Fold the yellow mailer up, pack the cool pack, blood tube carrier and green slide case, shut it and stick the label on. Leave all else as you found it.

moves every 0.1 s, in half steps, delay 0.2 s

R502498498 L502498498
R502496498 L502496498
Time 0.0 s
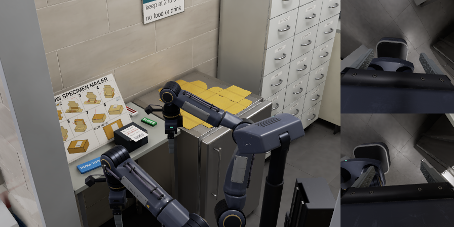C532 R491735572500600500502500600110e559708551 L449742484500600500502500600110e505713438

R502490498e500492500 L502490498e500492500
R502480498e500482500 L502482498e500480498
R502472498e500472500 L502472498e500470498
R502466498e500466500 L502466498e500464500
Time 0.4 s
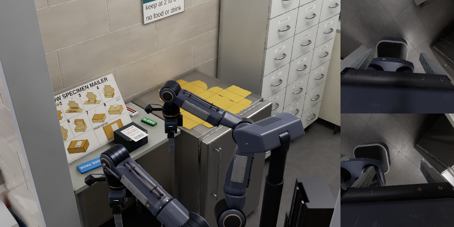C532 R491732572500600500502500600110e559706551 L449739484500600500502500600110e505711438

R502458498e500460500 L502458498e500460500
R502448498e498456500 L502450498e498458502
R502442498e494454500 L502442498e496460506
R502450496e496458500 L502450498e498460504
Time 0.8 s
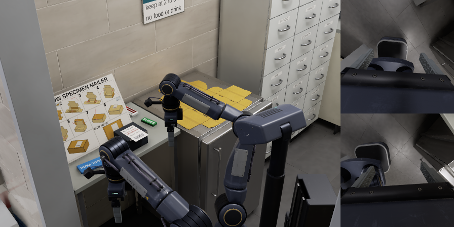C532 R491723572500600500502500600110e559698551 L449730484500600500502500600110e504703438

R502454498e498458500 L502454498e500460502
R502460498e500460500 L502460498e500460500
R502460498e500458500 L502460498e500458500
R502458498e500458500 L502458498e500458500
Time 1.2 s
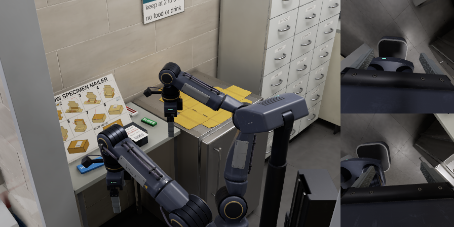C532 R491713572500600500502500600110e559688551 L449720484500600500502500600110e504694439

R502454498e500458500 L502454498e500458500
R502454498e498456500 L502454498e500458500
R502456498e500456500 L502458498e500456500
R502456496e500458500 L502458498e500458500
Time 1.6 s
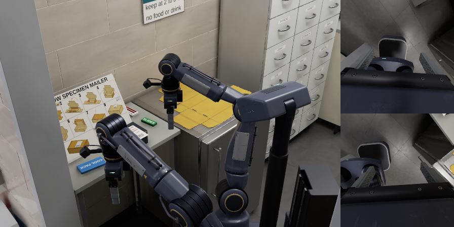C532 R491704572500600500502500600110e559679551 L449711484500600500502500600110e504685439

R502456496e500458500 L502456498e500456498
R502456498e500456500 L502456498e500456500
R502456498e500458500 L502456498e500458500
R502452498e498456500 L502452498e500458502
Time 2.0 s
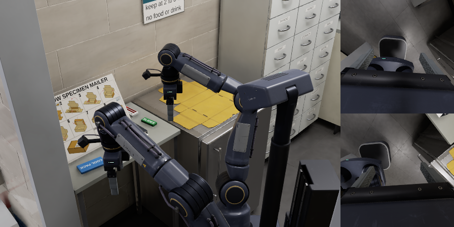C532 R491695572500600500502500600110e559670551 L449702484500600500502500600110e504676439

R502456498e500458498 L502458496e500456498
R502458498e502458498 L504458498e502456498
R504456498e500458500 L504456498e500458500
R504456498e500458500 L502456498e500458500
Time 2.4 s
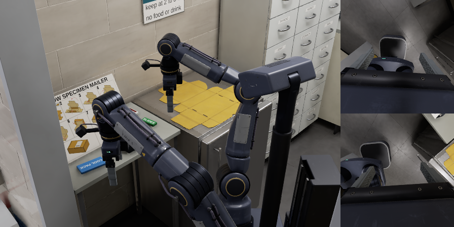C532 R491686572500600500502500600110e559660551 L449693484500600500502500600110e504666439

R502456498e500458500 L502456498e500458500
R502456496e500458500 L502458498e500458500
R502458496e500460500 L502458498e500460500
R502456498e500458500 L502456496e500458500
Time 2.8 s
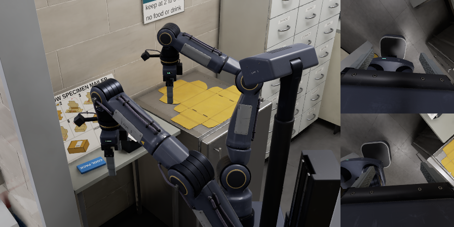C532 R491676572500600500502500600110e559651551 L449683484500600500502500600110e504657439

R502456498e500458500 L502456496e500458500
R502460498e502458500 L502460498e500456498
R502470496e506458498 L502470498e504454492
R504478496e504470498 L502478498e504466494
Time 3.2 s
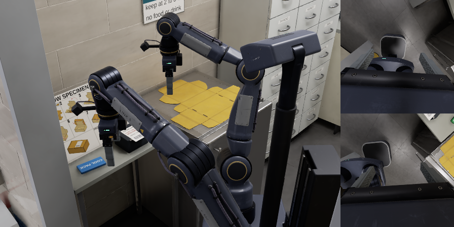C532 R491668572500600500502500600110e559642551 L449674484500600500502500600110e504648438

R504486498e502486500 L504486496e502484498
hold
L502496498
hold
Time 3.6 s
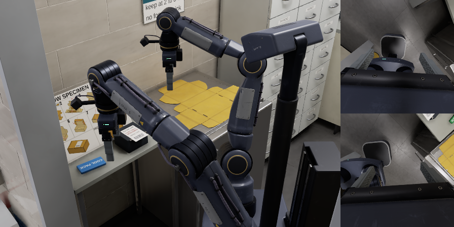C532 R491665572500600500502500600110e560638551 L449672484500600500502500600110e505643438

hold
L499510458506500508500
L497524418510500516500
L494520390508500514500
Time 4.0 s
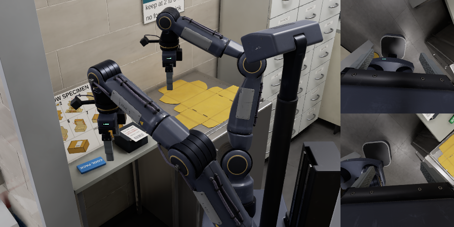C532 R491665573500600500502500600110e560638551 L449673482498600501502499600110e507641434

L490508390
R500498500 L482496390496500494500
L481484392490500484500
L487486428492500486500
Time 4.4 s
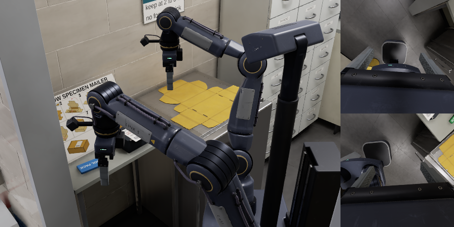C532 R491665572500600500502500600110e559638551 L446675458494600504503496600110e515637417

L498494472
hold
L504496500
hold
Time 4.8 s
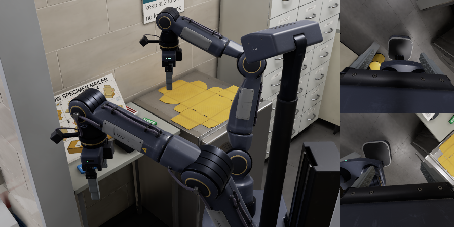C532 R491665572500600500502500600110e559638551 L445674449500600501503499600110e512638416

hold
B499496497
B496487491
L504498502 B492476483
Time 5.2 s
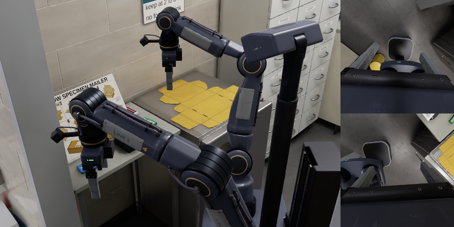C532 R491664572500600500503500600110e560638551 L444674449500600500503500600110e512638417

B489466476
B486458470
B484451465
B481444461
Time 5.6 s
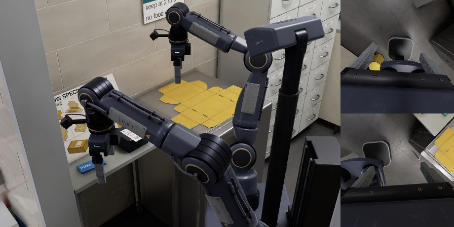C532 R504664590500600500509500600110e570638565 L448674471500600501510499600110e513638434

B480439457
B478437455
B478436454
B479438455
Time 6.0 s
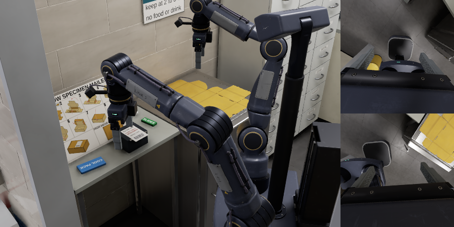C532 R529665622500600500522500598110e592638588 L459674510500600500522500598110e519638465

B480440457
B481445461
R502498496 B484453466
B487460471
